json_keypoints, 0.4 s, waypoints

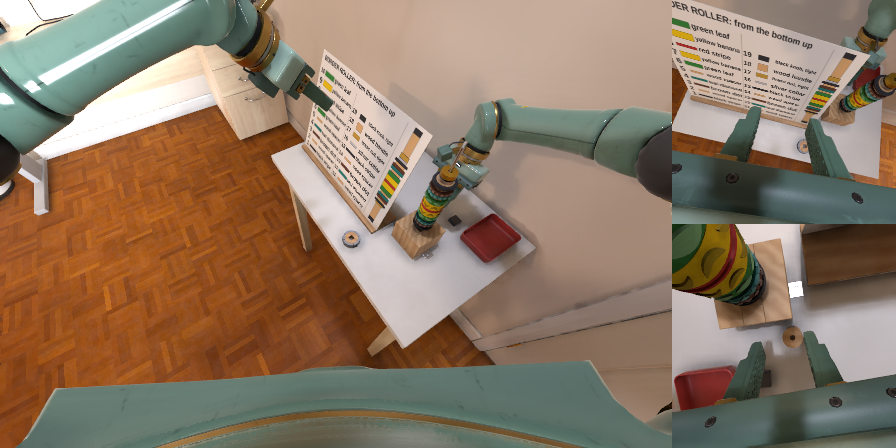R 545 -285 805, -18 28 -94, 84 55 0, 42. L 580 12 1069, 35 -55 -76, -84 -54 0, 48. Base. Camera 147 -3 1330, 53 -2 -85, -5 -100 0
{"right": {"points": [566.9, -318.9, 917.9, 519.0, -301.9, 804.9, 570.8, -268.0, 805.0]}, "left": {"points": [537.9, 78.1, 1159.8, 551.0, -5.9, 1068.4, 608.8, 30.8, 1068.7]}, "base": [0.0, 0.0, 0.000]}

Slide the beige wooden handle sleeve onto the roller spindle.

{"right": {"points": [575.8, -307.7, 901.4, 525.9, -296.1, 788.5, 573.4, -256.4, 788.6]}, "left": {"points": [537.6, 77.9, 1159.9, 550.6, -6.1, 1068.6, 608.5, 30.6, 1068.8]}}
